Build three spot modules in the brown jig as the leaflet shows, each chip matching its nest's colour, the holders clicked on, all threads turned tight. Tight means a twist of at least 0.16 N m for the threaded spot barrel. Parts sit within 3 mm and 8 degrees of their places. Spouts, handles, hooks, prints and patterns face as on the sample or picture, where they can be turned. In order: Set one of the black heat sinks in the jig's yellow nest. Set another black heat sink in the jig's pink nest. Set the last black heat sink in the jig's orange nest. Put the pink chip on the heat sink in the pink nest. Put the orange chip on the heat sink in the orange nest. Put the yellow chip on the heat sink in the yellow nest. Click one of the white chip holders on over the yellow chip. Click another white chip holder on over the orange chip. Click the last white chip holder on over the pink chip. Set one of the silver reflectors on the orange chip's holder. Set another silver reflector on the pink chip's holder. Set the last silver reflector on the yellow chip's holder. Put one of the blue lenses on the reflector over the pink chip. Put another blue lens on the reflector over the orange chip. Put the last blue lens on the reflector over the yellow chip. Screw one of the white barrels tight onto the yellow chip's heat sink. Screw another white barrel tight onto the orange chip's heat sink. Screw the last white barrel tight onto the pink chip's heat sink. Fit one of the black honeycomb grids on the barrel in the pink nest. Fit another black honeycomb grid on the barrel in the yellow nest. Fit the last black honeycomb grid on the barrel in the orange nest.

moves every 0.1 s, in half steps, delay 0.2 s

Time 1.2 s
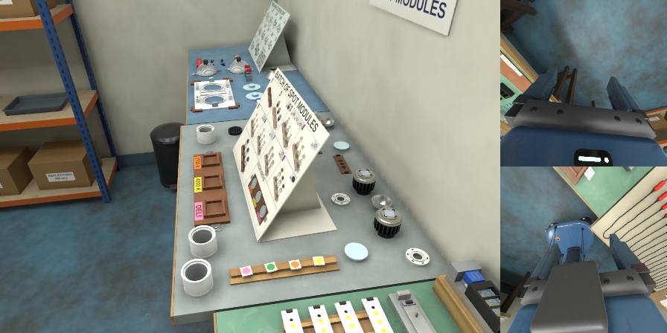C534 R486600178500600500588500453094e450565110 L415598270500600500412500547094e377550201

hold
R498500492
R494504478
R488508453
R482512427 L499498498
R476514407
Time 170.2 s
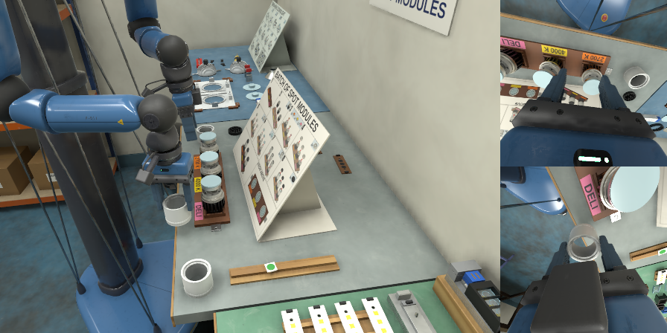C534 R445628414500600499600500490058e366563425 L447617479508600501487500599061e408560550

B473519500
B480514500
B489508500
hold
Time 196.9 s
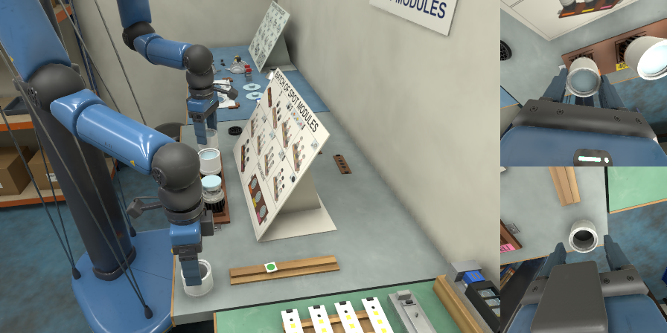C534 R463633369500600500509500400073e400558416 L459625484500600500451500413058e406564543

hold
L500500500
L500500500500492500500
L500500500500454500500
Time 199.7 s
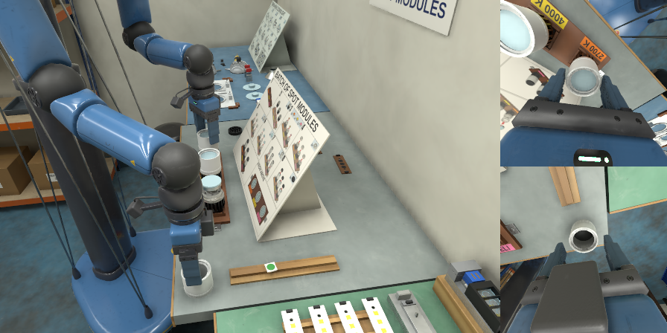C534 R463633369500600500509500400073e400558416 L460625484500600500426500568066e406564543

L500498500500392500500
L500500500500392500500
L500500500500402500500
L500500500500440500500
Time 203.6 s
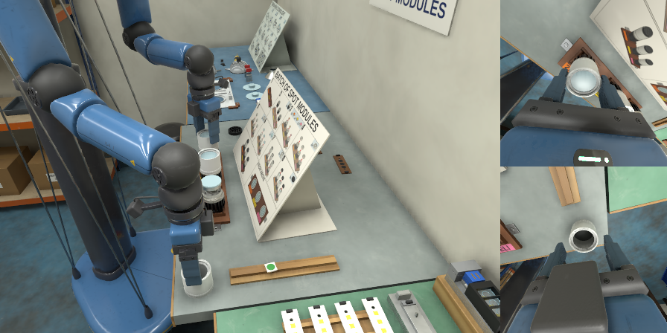C534 R463633369500600500509500400073e400558416 L459626484499600500551501414059e406564543

L502500499499608498500
L500500500499608498500
L500500500498598501510
L500500500498560501508
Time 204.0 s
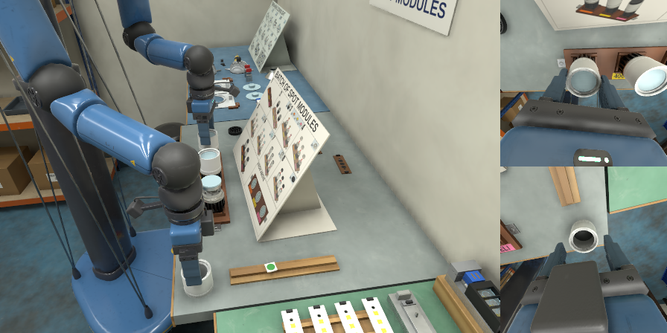C534 R463633369500600500509500400073e400558416 L460626484500600500472500404059e406564543

L500500500500522500500
hold
L498498501500492500500
L498498501500454500500
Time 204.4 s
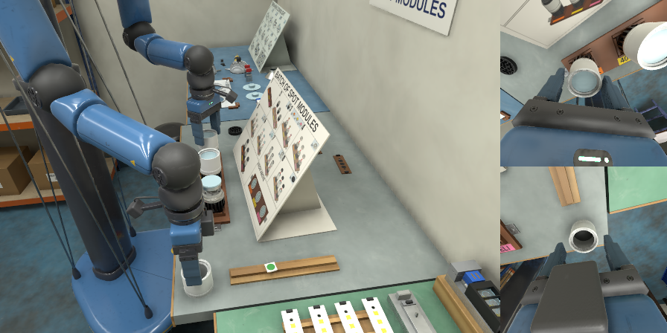C534 R463633369500600500509500400073e400558416 L460626484500600500447500415069e406564543

L500500500500418500500
L500500500500402500500
L500500500500398500500
L500500500500398500500
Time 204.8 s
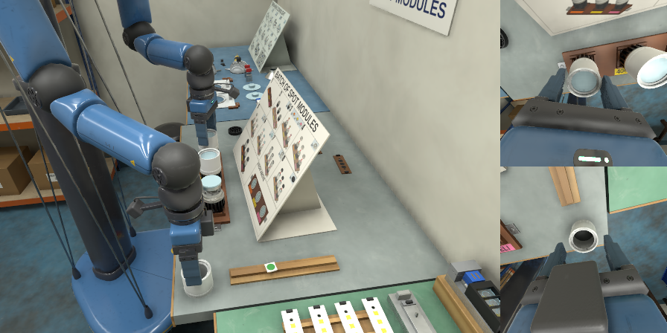C534 R463633369500600500509500400073e400558416 L460626484500600500496500400067e406564543

L500500500500398500500
L500500500500396500500
L498500501500398500500
L498498501500398500500
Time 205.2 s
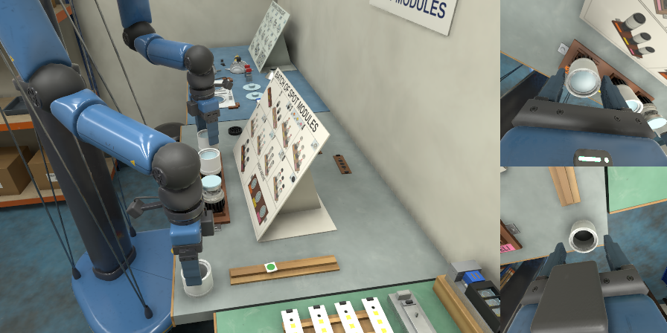C534 R463633369500600500509500400073e400558416 L460626484500600500568500427067e406564543

L500498500500406500500
L500500500500442500500
L500500500500480500500
hold
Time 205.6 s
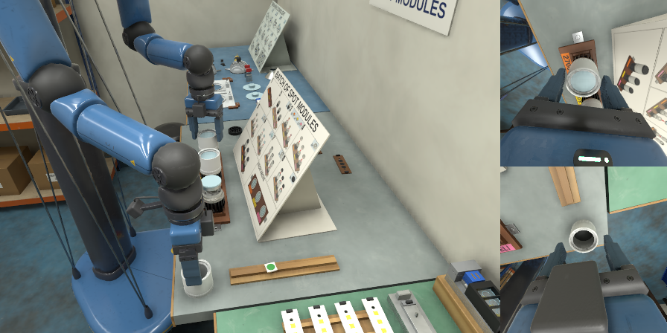C534 R463633369500600500509500400073e400558416 L460626484500600500598500482067e406564543

L500500500500500500485
hold
hold
hold
hold
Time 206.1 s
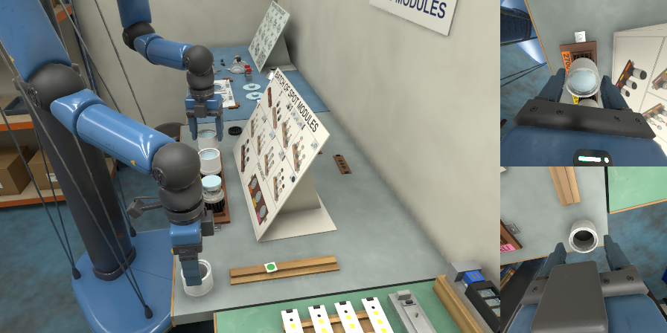C534 R463633369500600500509500400073e400558416 L460626484500600500599500484059e406564543

hold
L500498500500508500500
L500498500500546500500
L500498500500586500500
L500498500500602500500
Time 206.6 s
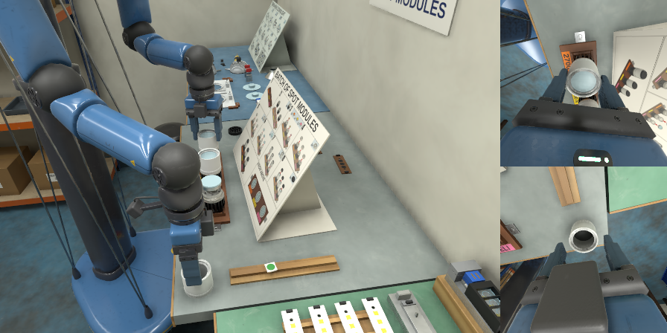C534 R463633369500600500509500400073e400558416 L460626484500600500597500477058e406564543

L500498500500606500500
L500498500500606500500
L498498501500606500500
L498498501500608500500
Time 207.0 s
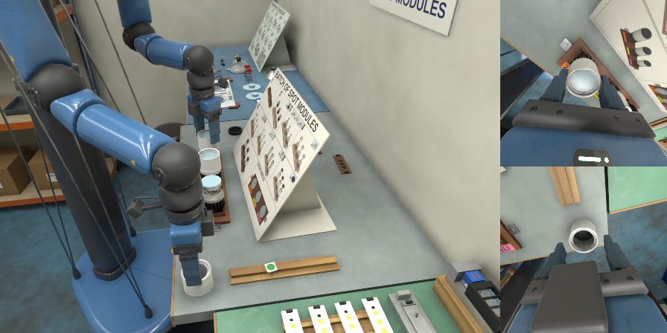C534 R463633369500600500509500400073e400558416 L460626484500600500553500415058e406564543

L498498501500602500500
L500500500500568500500
L500500500500530500500
L498500501500510500500
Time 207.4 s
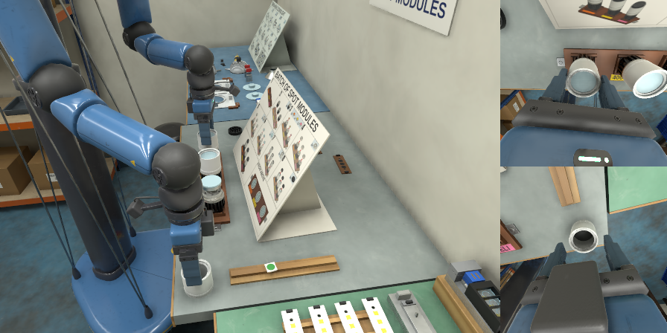C534 R463633369500600500509500400073e400558416 L460626484500600500482500402058e406564543

L498500501500508500504
L498500501500506500500
hold
hold
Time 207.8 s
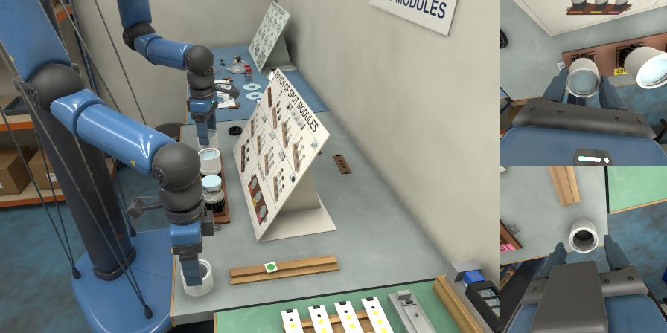C534 R463633369500600500509500400073e400558416 L460626484500600500477500403058e406564543

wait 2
R500506500 L498500501500504500512
R500516500
R500524500
R498530501
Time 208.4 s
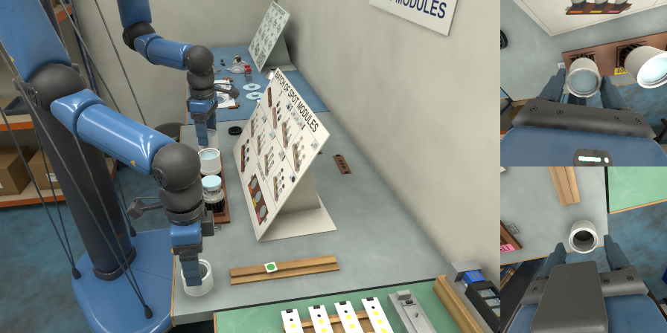C534 R463634369500600500509500400073e401558416 L459626484500600500476500403070e406564543

R500526500
R500516500500500500478 L502496499
L500486500
L501474502500500500494
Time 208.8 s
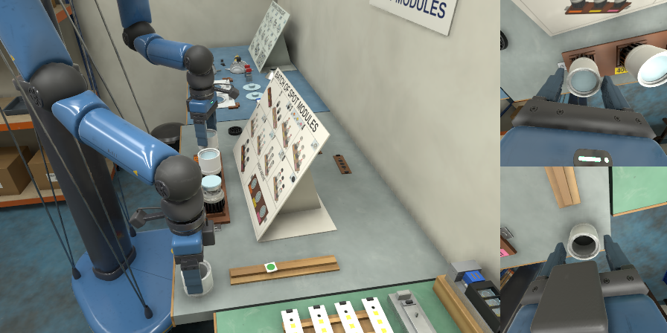C534 R463640369500600500509500400073e402557415 L459626484500600500475500403070e406564543

L504460507500498500500
R500500500 L511452517500494500500
L527466540500484500500
R500500500500500500493 L541484564500474500500
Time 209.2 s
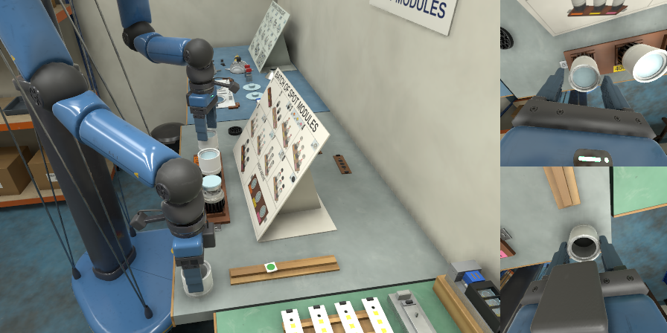C534 R463640369500600500509500400058e402557415 L460619485500600500476500403064e406564543

L552498577500470500500
R500498500 L557508581502466499500
R500486500 L557514583502464499500
R501472502500498500500 L559516582502464499500
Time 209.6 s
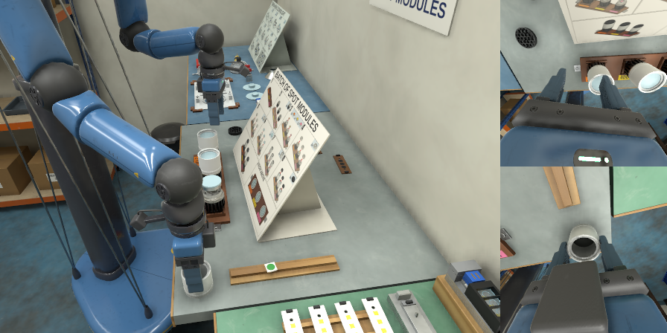C534 R463640369500600500509500400058e402557415 L470616499500600499496499400064e403564542

R501452511500486500500 L563518580502464499500
R501438524500472500500 L566520579502464499500
R501440542500448500500 L569524575502464499500
R504450556501428502500 L574526570502462499500
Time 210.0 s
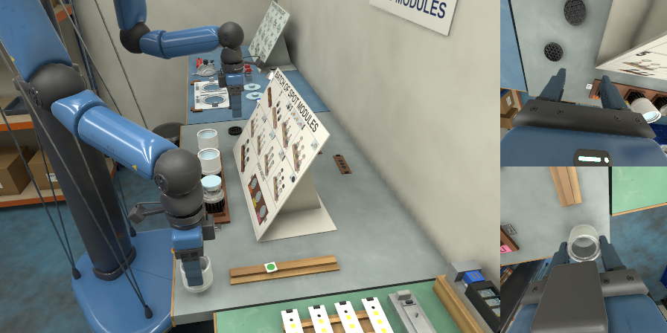C534 R463632371500600500517500401058e399559418 L483620517500600499523499403064e408564538

R505462563501420502500 L576528567502462499500
R506468564500418500500 L579530563502462499500
R505472563500418500500 L580530561502462499500
R503474563503418501500 L581532558502462499500
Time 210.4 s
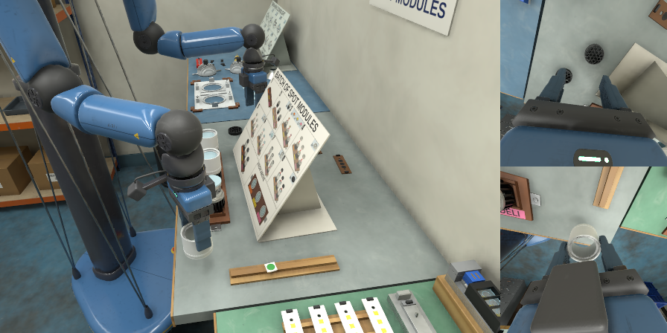C534 R464622383500600500565500424058e394561424 L499626532500600499550500413064e422564537

R503476563503418501500 L578534557502462499500
R505478563500418500500 L574536554500464500500
R503478563500418500500 L563538545499470498500
R503478563502418499500 L548538534501476497500
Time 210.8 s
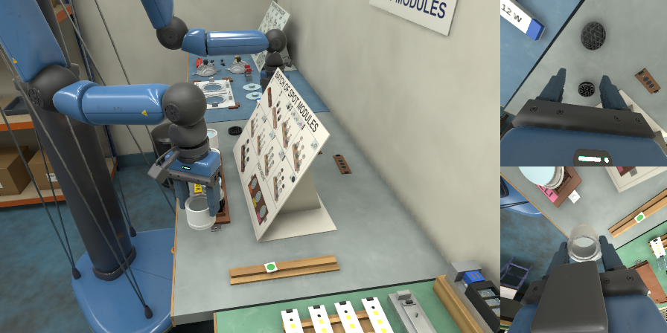C534 R465616397500600500597500477058e391562429 L516633545499600500572500431064e441560540

R504478561502418499500 L528532520502486499500
R503480559500418500500 L513522507502494499500
R501482560501418502500 L503512501
R503484559503420501500 L500504500
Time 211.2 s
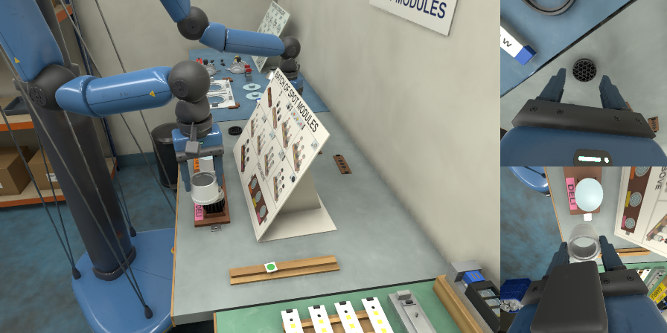C534 R466611411500600500592500540058e389563432 L526641552499600500582500443064e451555542

R503492555502426499500
R504502547500436500500
R502512530500458500500
R502518513502482499500
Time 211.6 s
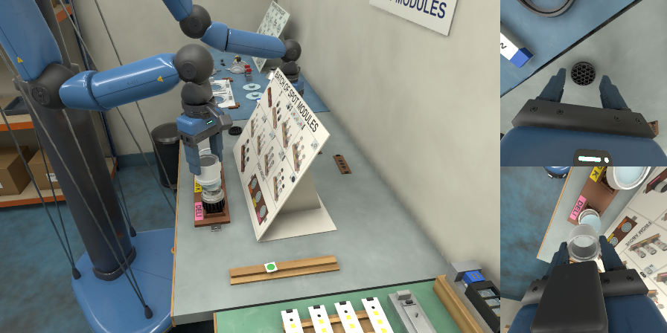C534 R467609424500600500554500584058e388563434 L526642552500600500582500443064e452555542

R499512503
R499502498500500500500
hold
hold
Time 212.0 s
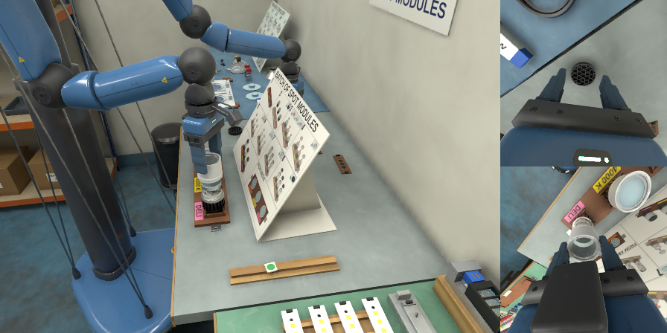C534 R467612427500600500542500591058e388563435 L526642552500600500582500443064e452555542

hold
hold
R500508500
R501518497
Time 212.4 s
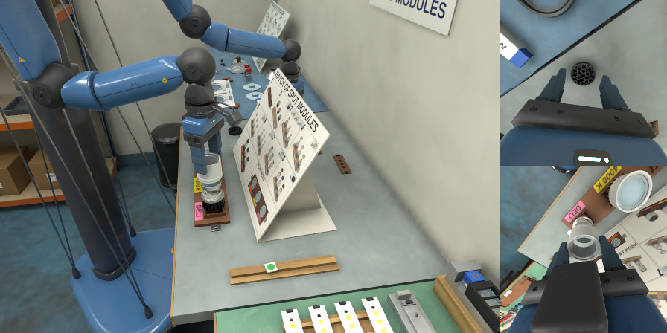C534 R467612427500600500542500591058e388563435 L526642552500600500582500443064e451555542

R501524497
R500526500
R498526501
R500526500
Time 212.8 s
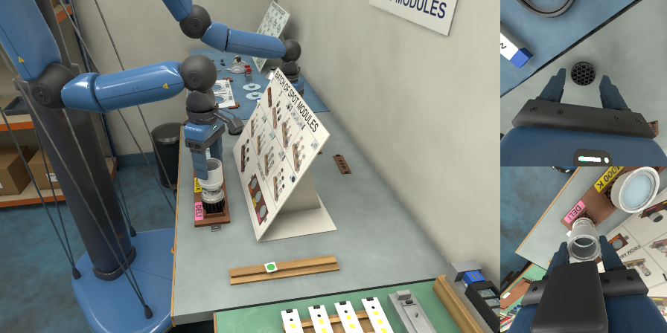C534 R467617426500600500542500591058e388563435 L526642552500600500582500443064e451555542

R500526500
R500526500
R500522500
R498516501
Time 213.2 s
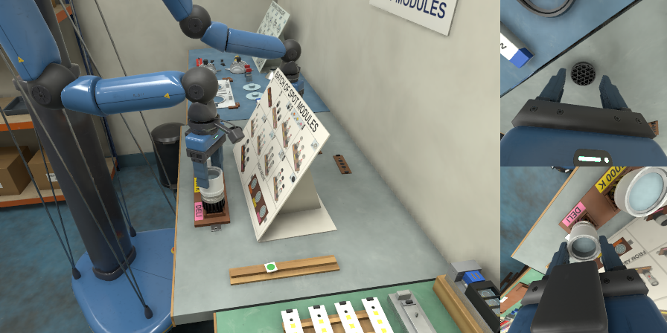C534 R467623426500600500542500591058e388563435 L526642552500600500582500443064e451555542

R500508500
hold
hold
hold
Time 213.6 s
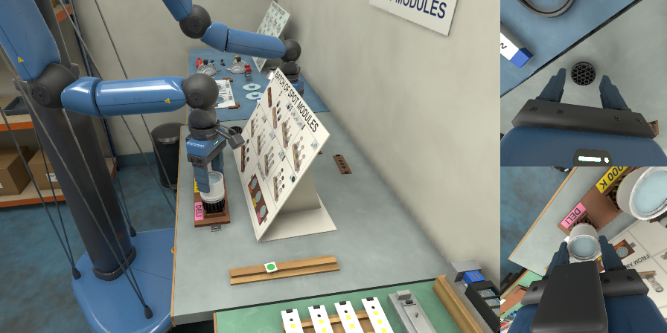C534 R467625426500600500542500591058e388563435 L526642552500600500582500443064e451555542

R500502500500544500500
R500504500500590500500
R499504498500604500500
R499504498500606500500
